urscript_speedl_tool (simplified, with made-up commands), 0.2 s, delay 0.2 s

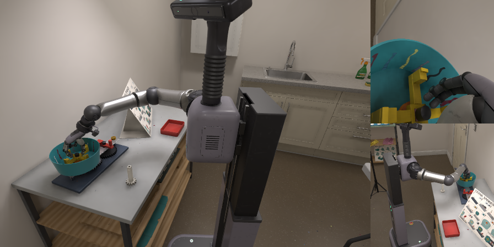R -465 560 733, 0 100 0, -91 0 -42, 32, tips 13 17 105, 20 62 105, 5 62 105, -9 34 56. Base. Camera 688, 2 47 88, 100 -3 0

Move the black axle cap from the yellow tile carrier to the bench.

speedl(in_tool([0.000, 0.000, 0.000, 0.00, 0.00, 0.00]), a=5)
rq_move(189)
set_thumb([0.000, 0.016, 0.000])
set_index([0.000, -0.013, 0.000])
set_middle([0.000, -0.012, 0.000])
set_ring([0.000, 0.000, 0.000])
set_base([0.000, 0.000, 0.00])
